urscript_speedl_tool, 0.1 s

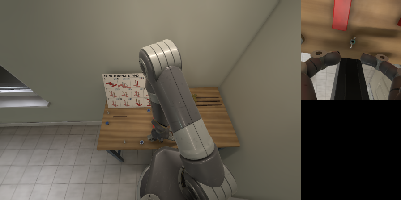R 65 918 277, 3 100 -2, 99 -3 14, 35, tips 0 -31 158, 30 124 157, 0 28 160, -30 125 157. Base. Camera 981, 0 83 55, 100 0 0

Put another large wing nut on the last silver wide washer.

speedl(in_tool([0.010, 0.014, 0.023, 0.12, 0.03, 0.43]), a=5)
rq_move(196)
set_thumb([0.000, 0.000, 0.000])
set_index([0.000, 0.000, 0.000])
set_middle([0.000, 0.000, 0.000])
set_ring([0.000, 0.000, 0.000])
set_base([0.000, 0.000, 0.00])
